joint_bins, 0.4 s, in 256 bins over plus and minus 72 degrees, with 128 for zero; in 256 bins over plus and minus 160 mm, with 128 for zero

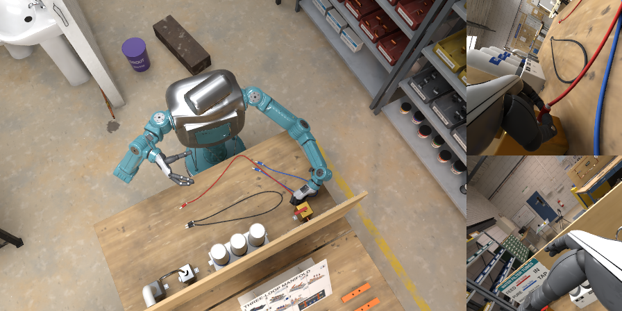R joints 106 47 -25 110 -98 77 -65, 482 -154 570, 21 97 -10, 97 -22 -9, 96, tips 15 -12 123, 21 106 124, 4 106 125. L joints 64 42 -32 62 101 -73 -90, 646 304 45, 38 -20 -90, -11 96 -26, 1, tips 19 -35 106, 19 -57 108, 6 -45 63. Torso joints 202. Base. Camera 1017 -96 1897, -37 8 -93, 30 95 -3

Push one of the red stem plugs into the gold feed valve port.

128 128 128 128 128 128 128 255 128 128 128 128 128 128 128 128 128 131 125 128 120 128 127 119 0 128 128 128 128 128 128 128 128 128 128 128 128 128
